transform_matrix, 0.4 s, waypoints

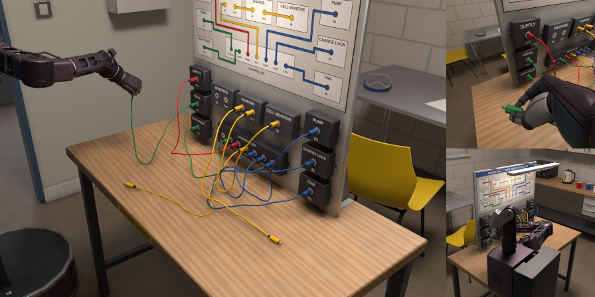R 502 -356 1027, 41 52 -75, 61 -77 -20, 4, tips 13 27 104, 13 48 106, 6 38 53, -9 36 47, -18 35 43. Base. Camera -305 -1743 1568, 60 66 -45, 74 -67 0
matrix: 0.676 0.613 0.409 0.502 0.380 -0.765 0.520 -0.356 0.631 -0.196 -0.750 1.027; gripper: 0.004; thumb: 0.013 0.027 0.104; index: 0.013 0.048 0.106; middle: 0.006 0.038 0.053; ring: -0.009 0.036 0.047; little: -0.018 0.035 0.043
base: 0.000 0.000 0.000

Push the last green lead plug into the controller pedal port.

matrix: 0.675 0.614 0.410 0.502 0.379 -0.765 0.521 -0.356 0.633 -0.196 -0.749 1.028; gripper: 0.000; thumb: 0.014 0.038 0.101; index: 0.015 0.037 0.102; ring: -0.008 0.036 0.047; little: -0.018 0.034 0.044
base: -0.013 -0.051 0.046
